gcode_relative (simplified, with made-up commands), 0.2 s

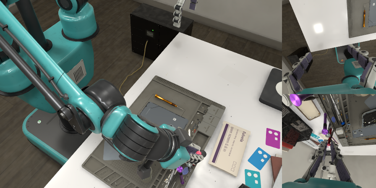R 732 -139 125, 36 50 -79, -81 59 1, 13. L 482 288 201, 0 0 -100, 0 -100 0, 116. Camera 761 -432 704, -34 52 -78, 84 54 -1

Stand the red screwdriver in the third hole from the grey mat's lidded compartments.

T1 G91 G1 X0.0 Y-0.3 Z-1.8 A0.0 B0.0 C0.0 S0.0
